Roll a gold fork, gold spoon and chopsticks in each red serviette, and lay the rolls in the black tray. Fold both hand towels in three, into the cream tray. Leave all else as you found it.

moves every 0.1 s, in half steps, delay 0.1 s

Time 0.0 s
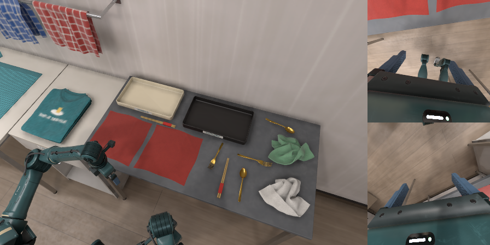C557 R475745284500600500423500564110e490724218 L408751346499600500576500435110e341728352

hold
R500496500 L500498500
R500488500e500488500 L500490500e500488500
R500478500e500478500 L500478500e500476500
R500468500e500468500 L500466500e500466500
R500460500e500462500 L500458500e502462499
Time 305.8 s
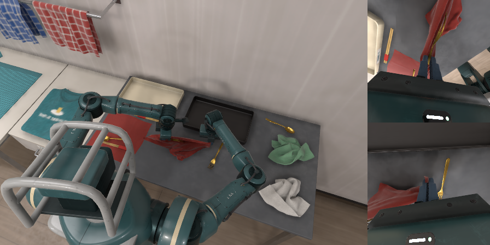C557 R522770395499600500599501484003e551710325 L465754393481598507501507400007e401686391

hold
hold
R506502500 L494500500
R508502499 L492500501
R510500498 L492500501
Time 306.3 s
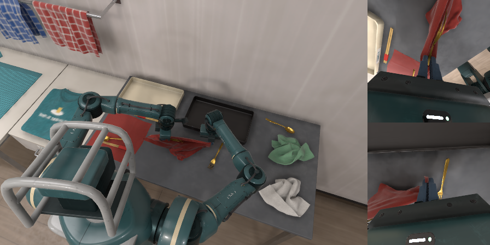C557 R522770395499600500599501484003e551710325 L465754393481598507500507400007e401686391

R511500500 L492498501
R509502501501500497500 L492498501
R506502500
hold
hold
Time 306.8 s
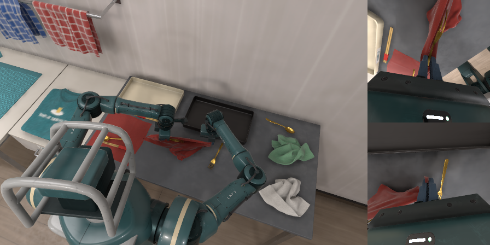C557 R523770395500600500599500484003e551710325 L464753393482598506500507400007e400686392

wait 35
L501502504501486497500
L509502505501474491500
L515502505499470487500
L517502506498470484500
L520502507498470484500
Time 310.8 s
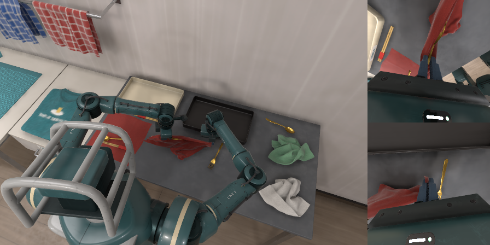C557 R523770395500600500599500484003e551710325 L467754393487599504515506401007e399687392

L518502508496470484500
L516502507497470488500
L512502508499468492500
L508502510500468496500e500496500
L506502509499468498500
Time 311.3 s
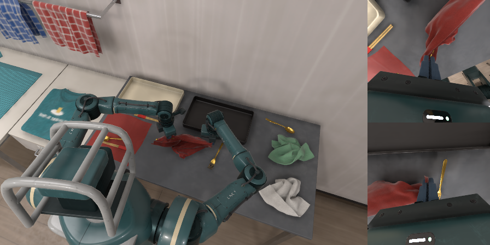C557 R524770395500600500599500484003e551709325 L471755395499600500544500410000e397689392

L504500505499476498500
L501500502500488500500
L500500500
hold
R500500500 L500500500
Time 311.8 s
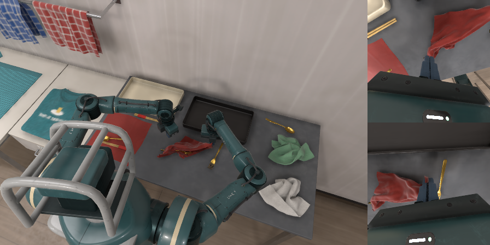C557 R523770395500600500599500484003e551709325 L472755396500600500557500418000e397689392

hold
L500500500500500500507
R493490498 L490498502500510500500
R484474498 L478496504500522500507
R477462496 L469494508500530500500
R473456496 L463494510500532500504
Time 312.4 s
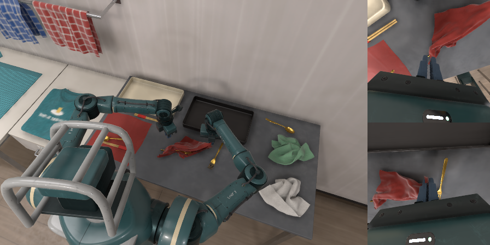C557 R521766394500600500599500484003e551708325 L469754397500600500547500412009e393689393

R470452495 L459494510500534500500
R467450493 L456492509500534500504
R467446493 L454492509500532500500
R467444493 L455494511500530500503
R467444493 L457496511500528500500
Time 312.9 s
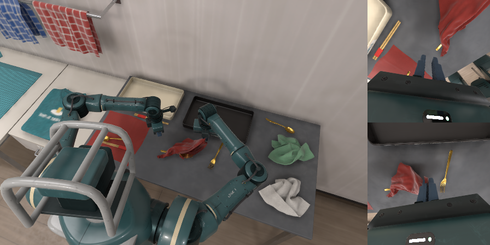C557 R514754393500600501599500484003e551704327 L458753399500600500520500402017e383688393

R467442493e495488509 L459498510500526500500e461490498
R466436496e489474517 L459498510500524500500
R465432494e490458519 L459500510500522500504
R465426494e493436516 L459500510500522500500
R463420493 L458500508501520502500
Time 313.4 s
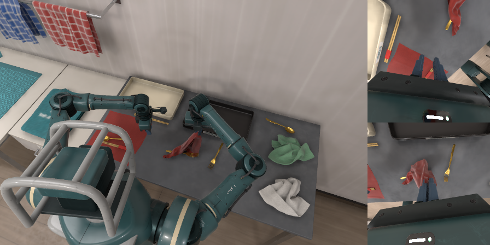C557 R504735391501600500599500485003e548693332 L445752402501600500494500400024e370687392

R463412493e487418511 L458500508501520502500
R465414494e484410508 L458500508498518501504
R466416496e478420509 L461500509500518500500
R468424495e478434504 L465500509500516500500
R472434494e479444502 L471500507500516500500
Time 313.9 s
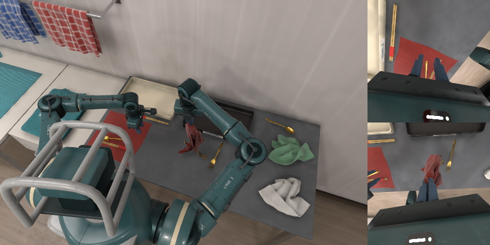C557 R495714389501600500599499485003e544676335 L435752404500600500478500403028e362687390

R479446495e481454501 L476500505500514500500
R486466497e488470498 L486500501500510500500
R496486500 L494500500500504500503
hold
hold
